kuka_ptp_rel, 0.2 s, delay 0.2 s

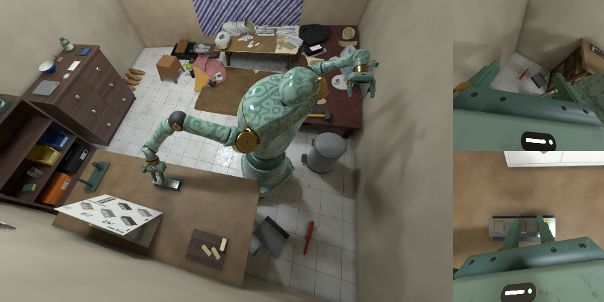R joints 66 146 -139 77 8 52 -121, -144 -704 79, 37 -35 -86, -65 -76 4, 35. L joints -40 33 90 125 -83 106 -75, 249 450 221, 69 -58 -44, -59 -80 13, 110. Torso joints 231. Base. Camera 513 -500 1141, -45 18 -87, 59 79 -14

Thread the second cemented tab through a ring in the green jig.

R: PTP_REL {A1 -5.50, A2 -1.98, A3 6.86, A4 5.32, A5 -5.51, A6 -1.34, A7 -4.64}
